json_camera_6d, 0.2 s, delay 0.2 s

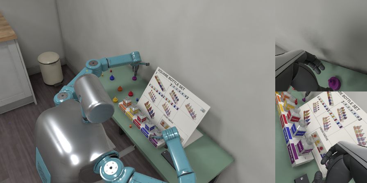R 159 271 1221, -6 74 67, 36 -60 71, 11, tips 17 28 107, 18 66 108, 7 43 74. L -20 -141 1713, -6 75 66, 10 66 -75, 47, tips 15 -16 124, 23 -78 125, 6 -78 125. Base. Camera 1092, 6 -75 -66
{"right": {"position": [0.159, 0.271, 1.221], "rotation": [-0.930, -0.284, 0.235, 0.364, -0.605, 0.709], "gripper": 0.011, "thumb": [0.017, 0.028, 0.107], "index": [0.018, 0.066, 0.108], "middle": [0.007, 0.043, 0.074]}, "left": {"position": [-0.020, -0.141, 1.713], "rotation": [0.993, -0.023, 0.117, 0.103, 0.657, -0.746], "gripper": 0.047, "thumb": [0.015, -0.016, 0.124], "index": [0.023, -0.078, 0.125], "middle": [0.006, -0.078, 0.125]}, "base": [0.000, 0.000, 0.000]}

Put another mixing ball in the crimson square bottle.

{"right": {"position": [0.201, 0.348, 1.197], "rotation": [-0.916, -0.305, 0.260, 0.396, -0.592, 0.702], "gripper": 0.011, "thumb": [0.017, 0.028, 0.107], "index": [0.017, 0.066, 0.107], "middle": [0.007, 0.043, 0.074]}, "left": {"position": [-0.020, -0.140, 1.713], "rotation": [0.993, -0.023, 0.118, 0.104, 0.658, -0.746], "gripper": 0.047, "thumb": [0.015, -0.015, 0.124], "index": [0.023, -0.078, 0.125], "middle": [0.006, -0.077, 0.125]}, "base": [0.000, 0.000, 0.000]}
